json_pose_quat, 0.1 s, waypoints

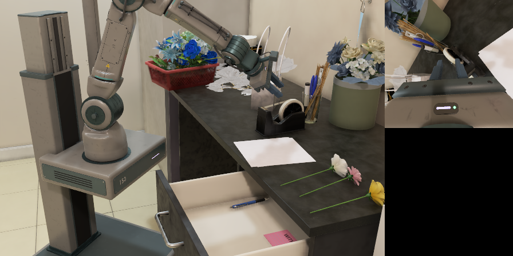R 562 299 320, 49 57 -66, 17 -80 -58, 31. Camera 892 -987 711, -42 83 -38, 89 45 -1
{"arm": {"position": [0.562, 0.299, 0.320], "rotation": [0.316, -0.910, 0.001, -0.270], "gripper": 0.031}}

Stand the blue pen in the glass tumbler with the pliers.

{"arm": {"position": [0.553, 0.246, 0.307], "rotation": [0.365, -0.901, 0.138, -0.188]}}
